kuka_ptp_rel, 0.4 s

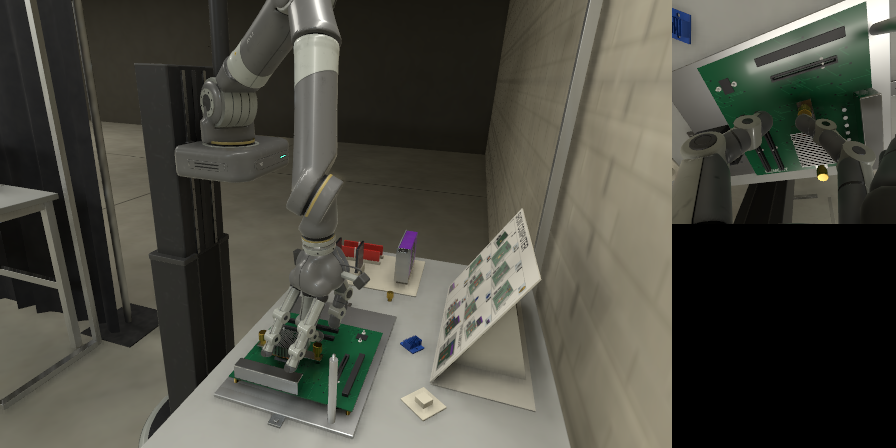R joints 27 49 -17 110 33 37 25, 448 -300 102, 5 12 -99, -36 -92 -13, 26, tips 0 -25 176, 30 124 157, 0 24 178, -30 124 157. Torso joints 956. Base. Camera 674 -950 566, -29 89 -34, 95 32 3

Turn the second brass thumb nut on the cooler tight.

PTP_REL {A1 4.23, A2 -0.44, A3 6.14, A4 -1.44, A5 -20.09, A6 0.72, A7 -30.33}
GRIP(25.7)
